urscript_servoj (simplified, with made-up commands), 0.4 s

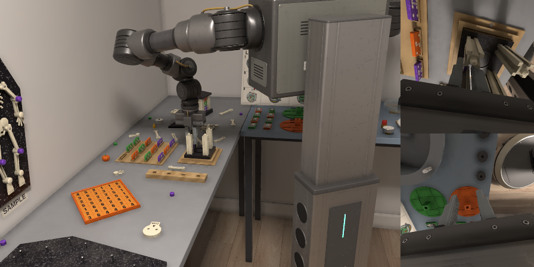R joints 102 48 -119 114 -68 -1 81, 464 -340 189, 0 0 -100, -95 30 0, 34. L joints 80 48 -116 119 -63 -22 128, 383 315 67, 0 0 -100, -50 -87 0, 16. Torso joints 833. Base. Camera -998 624 655, 90 -22 -37, -26 -96 -5
right: servoj([1.7818, 0.8345, -2.0785, 1.9882, -1.1889, -0.0090, 1.4178])
right: rq_move(175)
left: servoj([1.3932, 0.8316, -2.0179, 2.0744, -1.1059, -0.3758, 2.2312])
left: rq_move(217)
set_torso([0.833])
set_base([0.000, 0.000, 0.0000])

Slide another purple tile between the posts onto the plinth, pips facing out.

right: servoj([1.7740, 0.8327, -2.0803, 1.9836, -1.1836, -0.0146, 1.4150])
left: servoj([1.6205, 0.8776, -1.9969, 2.2543, -1.2460, -0.2149, 2.3863])
set_torso([0.836])
set_base([0.000, 0.000, -0.0005])
